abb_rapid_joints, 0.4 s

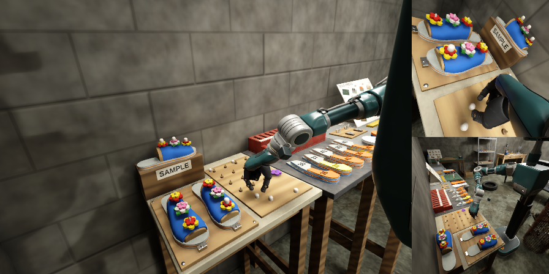R joints 70 52 -97 118 44 -47 42, 468 -60 47, -1 -1 -100, 76 64 -1, 10, tips 15 29 125, 15 66 126, 6 43 73, -10 41 65, -21 39 59. Torso joints 723. Base. Camera 39 289 419, 87 -38 -32, -43 -90 -10
MoveAbsJ [70.3,51.6,-96.7,118.3,44.0,-47.0,41.7], vmax, fine, tool0;
g_MoveTo 10.4;
Set_thumb [15.0,28.7,124.6];
Set_index [15.1,65.6,125.5];
Set_middle [6.5,42.6,73.0];
Set_ring [-9.9,41.0,65.2];
Set_little [-21.1,39.0,59.4];
Set_torso [722.6];
Set_base [0.0,0.0,0.0];

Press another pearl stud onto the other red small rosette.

MoveAbsJ [69.1,50.9,-96.8,117.2,42.6,-46.4,42.0], vmax, fine, tool0;
g_MoveTo 11.2;
Set_thumb [15.1,28.2,124.6];
Set_index [14.7,66.2,125.5];
Set_middle [6.3,43.7,74.4];
Set_ring [-9.9,40.2,65.8];
Set_little [-21.5,39.1,58.6];
Set_base [0.0,-0.1,0.0];
